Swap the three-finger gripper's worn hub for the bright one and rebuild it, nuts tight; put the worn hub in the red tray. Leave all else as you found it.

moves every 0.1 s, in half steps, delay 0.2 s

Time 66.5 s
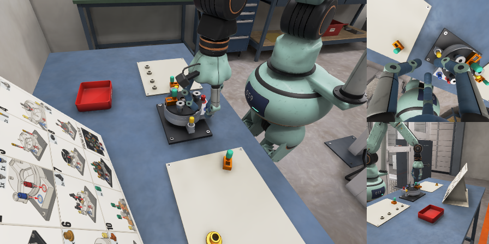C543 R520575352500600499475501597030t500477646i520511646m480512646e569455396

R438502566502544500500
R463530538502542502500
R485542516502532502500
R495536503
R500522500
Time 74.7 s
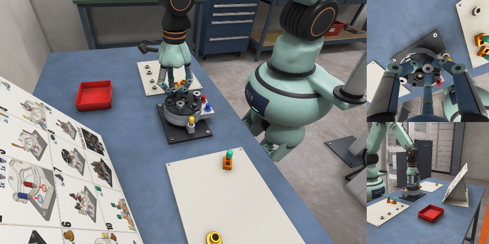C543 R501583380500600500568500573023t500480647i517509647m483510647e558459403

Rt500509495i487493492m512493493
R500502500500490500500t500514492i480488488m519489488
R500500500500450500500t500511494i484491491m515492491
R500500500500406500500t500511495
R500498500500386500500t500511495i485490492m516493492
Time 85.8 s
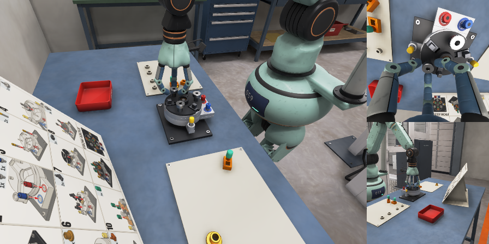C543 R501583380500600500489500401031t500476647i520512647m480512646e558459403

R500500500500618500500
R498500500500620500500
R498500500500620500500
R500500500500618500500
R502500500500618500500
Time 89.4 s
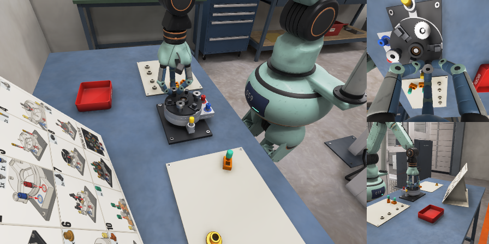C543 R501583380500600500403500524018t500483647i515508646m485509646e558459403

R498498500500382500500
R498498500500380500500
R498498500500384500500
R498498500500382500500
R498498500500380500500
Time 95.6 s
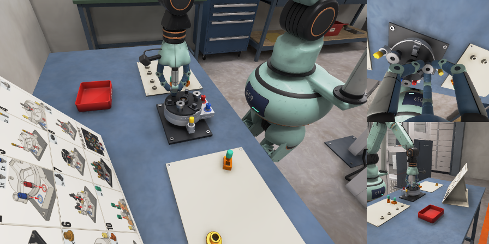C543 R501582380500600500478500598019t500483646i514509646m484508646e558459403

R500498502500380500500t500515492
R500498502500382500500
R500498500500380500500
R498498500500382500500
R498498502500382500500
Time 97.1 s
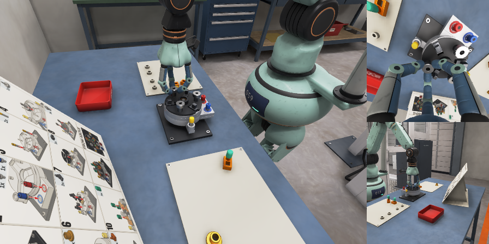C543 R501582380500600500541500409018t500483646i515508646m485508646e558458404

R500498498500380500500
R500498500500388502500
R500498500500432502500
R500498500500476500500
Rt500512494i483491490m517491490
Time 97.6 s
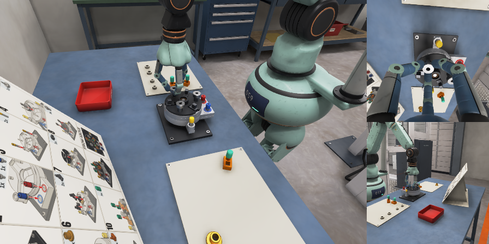C543 R501582380500600500599500490018t500483646i516508646m485509646e558458404

Rt500510496i486492493m514493493
hold
hold
Ri486492492m514492492
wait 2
R500498500500502500500t500505498i493496497m507496497
Rt500501500i500500501m501500500
R500498500500504500500t500498500i502501500m498501500
R500498500500512500500t500496500i503502500m497502500
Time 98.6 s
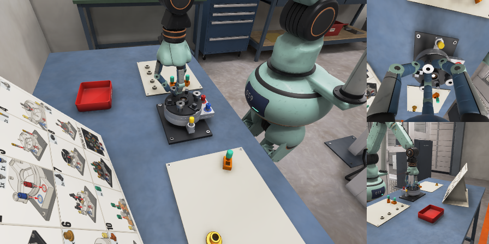C543 R501582380500600500600500493019t500483646i516508646m485509647e558458404

R500500500500548500500t500494499i504503499m495503499
R500500500500586500500
R502500500500604500500t500497500m497501500
R502500500500608500500i501501500m499500500
R500500500500610500500
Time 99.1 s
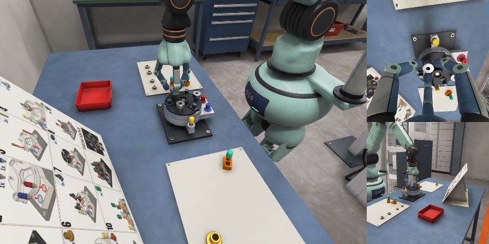C543 R501582380500600500591500459030t500477646i520511646m480512646e558458404

R498500500500610500500
R500500500500610500500
R500500500500610500500
R500500500500610500500
R500500500500608500500
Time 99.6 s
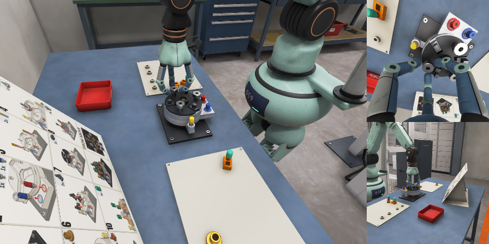C543 R501582380499600500512500401033t500476646i521512646m479512647e559458404

R500500500500610500500
R500500500500612500500
R500500500498610500500
R500500500498608500500
R500500500500608500500
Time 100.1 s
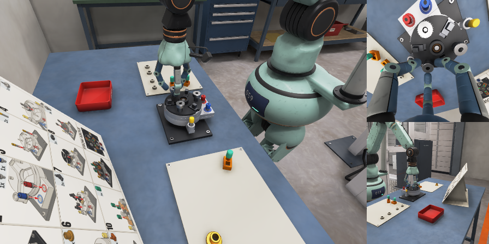C543 R501582380500600501421500439033t500476646i521512646m479512647e559458404

R500500500500608500500
R500500500500610500500
R500500500500610500500
R500500500500610500500
R500500500500610500500
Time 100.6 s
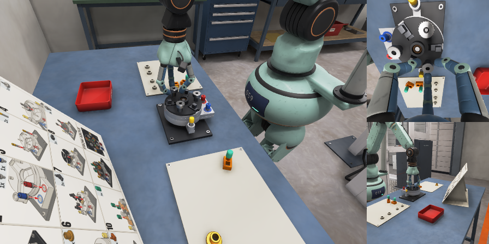C543 R501582380500600500407500536033t500476646i521512646m479512647e558458404

R500500500500608500500
R500500500500610500500
R500500500500610500500
R500500500500610500500
R500500500500608500500
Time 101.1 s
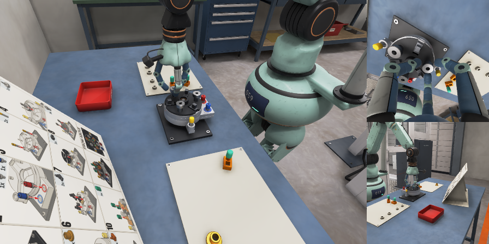C543 R501582380500600500483500599033t500476646i521512646m479512647e558458404

R500500500500600500500
R500500500500564500500
hold
hold
hold
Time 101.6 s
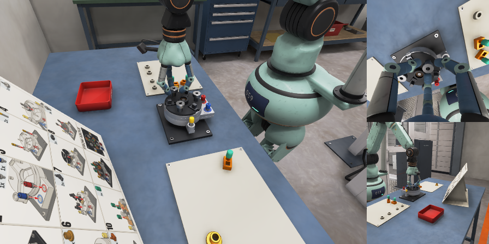C543 R501582380500600500566500575033t500476646i521512646m479512647e558458404

hold
hold
R500502500
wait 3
Rt500505500i496498500m504498500
R500500500500498500500
Rt500505500i496498500m504498500
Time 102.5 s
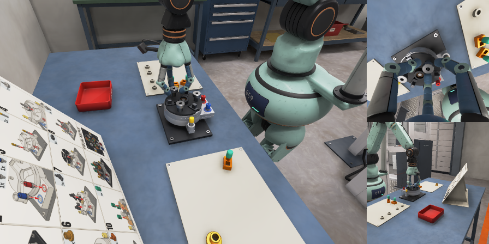C543 R501582380500600500567500575033t500476646i521512646m479512647e558458404

R500500500500496500500t500505500i496498500m504498500
Rt500505500i496498500m504498500
R500500500500490500500t500501500i500499500m501500500
R500500500500448500500t500506497i493495496m508495496
R500500500500406500500t500512494i485491491m515491491
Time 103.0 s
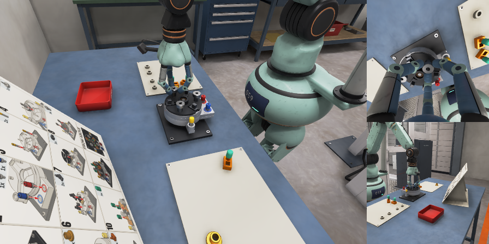C543 R501582380500600500565500576022t500482647i517510647m483510647e558458404

R500500500500386500500t500516491i480488487m521489487
R500498500500384500500i481489489m520490488
R500498500500380500500i482489489
R500496502500382502500t500514493
R500496502500382500500
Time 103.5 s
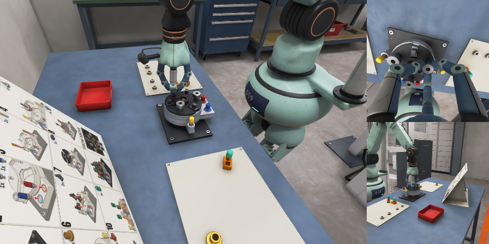C543 R501582380500600500489500599019t500484646i515509645m484508646e558458403

R500496500500384500500i483488490
R500496500500382500500
R500496502500380500500
R500496500500380500500
R498496500500382500500
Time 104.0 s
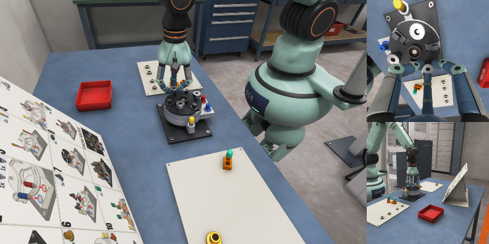C543 R501582380500600500406500535019t500483646i515509646m484508646e558458404

R498496500500382500500
R500496500500384500500
R500496500500384500500
R498496500500380500500
R498496500500382500500
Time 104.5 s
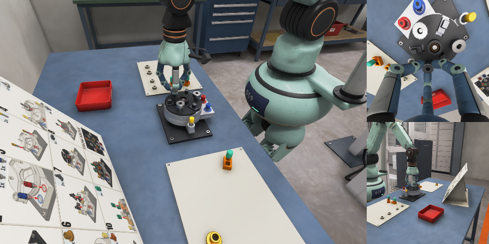C543 R501582380500600500427500432019t500483646i515508646m485508646e559458404

R500494500500382500500
R500494500500382500500
R500496500500382500500
R500494498500382500500
R500494498500382500500
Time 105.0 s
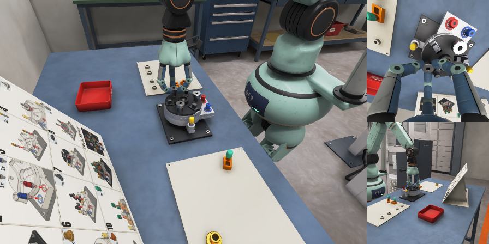C543 R501582380500600500530500404019t500483646i515508646m485508646e558458404

R500496500500382500500
R500500500500388500500t500515492i481490488m518490489
R502500500500432500500
R502500500500476500500
hold
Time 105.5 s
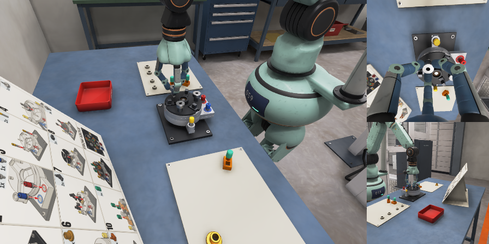C543 R501581380500600500598500482019t500483646i516508646m485509646e559458404

hold
R500488500
R500474500500504500500
R500468500500516502500
R499470504500534500500
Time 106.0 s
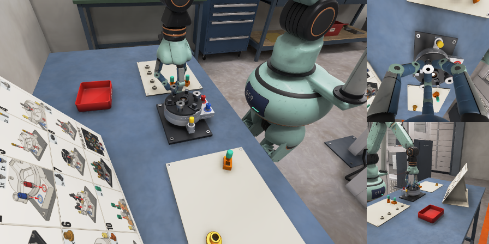C543 R501580380500600500600500493018t500483646i515508646m485509646e559458404

R495476517500564500500
R488482534500590500500
R484500554500602500500
R481518572500604500500
R478528579500602500500
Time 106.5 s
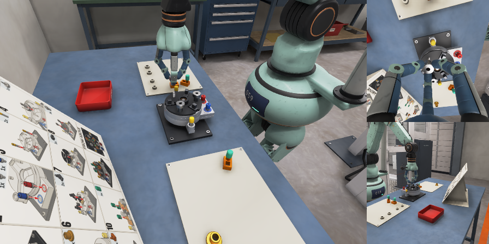C543 R500573384500600500586500450018t500483646i515509646m485509646e563455407

R477532583500604500500
R478534581500602500500
R477536583502604500500
R478534581502602500500
R478532581502602500500
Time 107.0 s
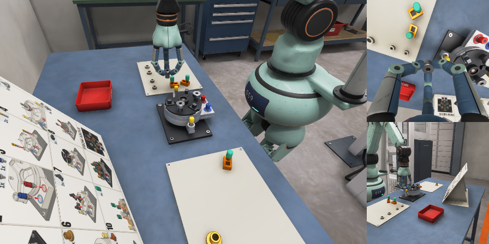C543 R494580405500600499506499400018t500483646i515509646m485509646e557458413

R479534584500602500500
R480538580500602500500
R483542564502602500500
R488544547502604500500
R493540527502604500500
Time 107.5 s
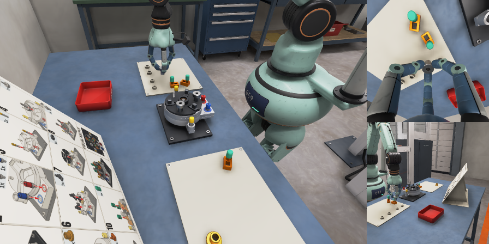C543 R488590427500600499421500438018t500483646i515509646m485509646e547464422

R496532513502596500500
R499524504500560500500
R500516500500522502500
R500508500
Ri481491490m517489490
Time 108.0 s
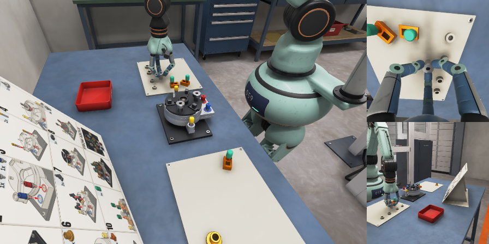C543 R486600435501600500402501518018t500483646i515508646m485509646e540470426

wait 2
Rt500508496i490495495m509494495
Rt500499500i500499500m501500500
Rt500498500i502501500m498501500
Rt500496500i503502500m497502500
Rt500496500i503502500m496502500
Ri503502500
Rt500497500
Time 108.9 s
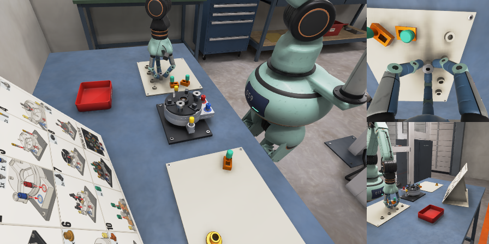C543 R486601435500600500402500519024t500480646i518510646m483511646e540470426

Ri502502500m498501500
Rt500498501
R500498500i501501501m498500501
R500490500500506500500
R500480500500514500500
R503464494500530500500
R509448485500552500500
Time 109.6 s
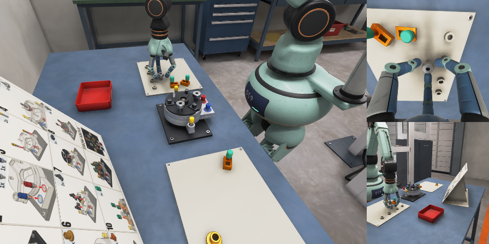C543 R486600435500600500402500521033t500475647i521512647m479512647e540470426

R521440461500568500500
R538446432500574500500
R550456409500574498500
R556464398498574498500
R557468396498572500500
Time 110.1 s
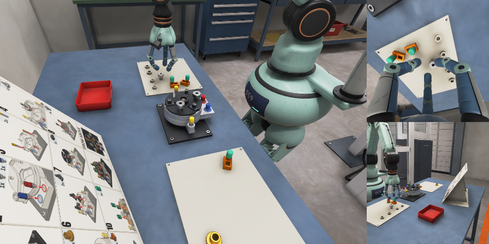C543 R491587426499600500424499565034t500475647i521512647m478512647e550461421

R557470394498574500500
R557470394498574500500
R557470396498572500500
R556476398498572498500
R556490402498574498500
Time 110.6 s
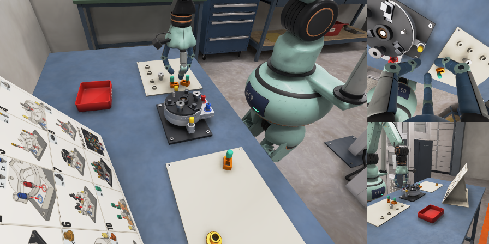C543 R506578398499600500482499598034t500475647i521512647m478512647e566453411

R542508424498572500500
R524530455498568500500
R509538483498550498500
R501534494
R500522498
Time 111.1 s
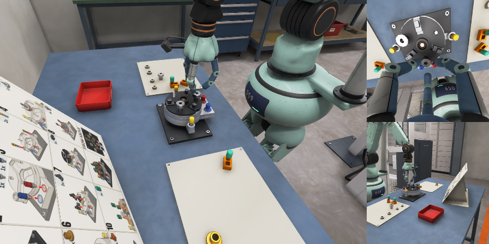C543 R519578377499600501547500588033t500475647i521512647m478512647e571452405

hold
hold
hold
Rt500506500i495497500m505497500
hold
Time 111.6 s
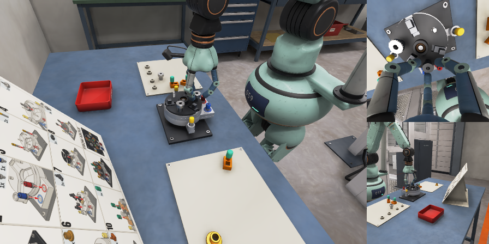C543 R519583376500600500556500583033t500475647i521512647m478512647e568454404

R500500500500498500500t500506500i495497500m505497500
R500500500500496500500t500506500i495497500m505497500
R500500500500496500500t500501500i495497500m505497500
R500500500500496500500t500504498i496498498m504498498
Rt500510495i488493493m512494493
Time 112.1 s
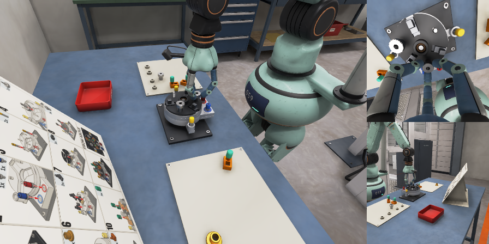C543 R519583376500600500554500584022t500482648i517509648m483509648e568454404

R500502500500490500500t500516492i481489488m519490488
R500500500500448500500t500517491i479488487m521488487
R500500500500406500500m520489488
R500500500500386500500i481487488
R500498500500380500500t500516492m521490488
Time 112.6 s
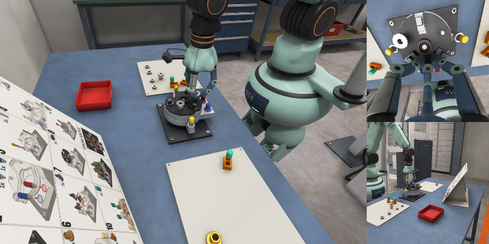C543 R519583376500600500529500596018t500483646i514509646m484508646e568454403

R500498500500382500500
R500500500500382500500
R500500500500382500500
R500500500500380500500
R500500500500384500500
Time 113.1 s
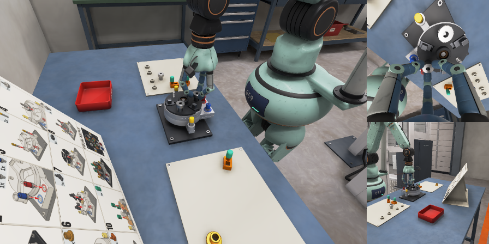C543 R519583376500600500427499569018t500483646i515509646m484508646e568454403

R498500500500382498500
R498500500500382498500
R498500500500382500500
R500500500500382500500
R500500500500382500500
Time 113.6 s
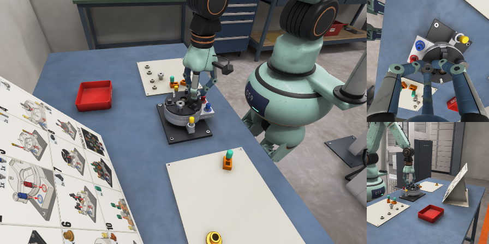C543 R519583376500600500406500466018t500483646i515509646m484508646e567454403

R498500500500382500500
R498500500500382500500
R498500500500382500500
R500500500500382500500
R500500500500380500500i481486488m521490488
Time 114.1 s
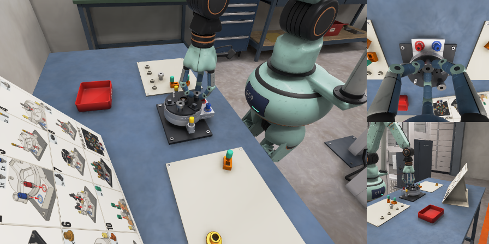C543 R519583376500600500488500401018t500483646i515509646m485508646e568454404

R500500500500384500500
R500500498500384500500
R500500500500380500500
R500500500500382500500
R500500500500388500500
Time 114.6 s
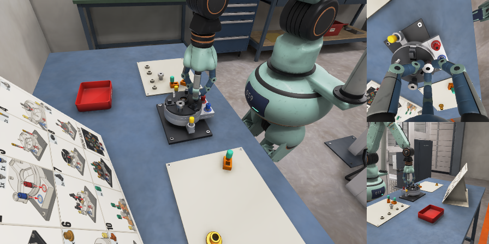C543 R519583376500600500584500445018t500483646i515508646m485508646e568454404

R500500500500432500500
R500500500500474500500
hold
hold
Rt500512494i485490491m516492491
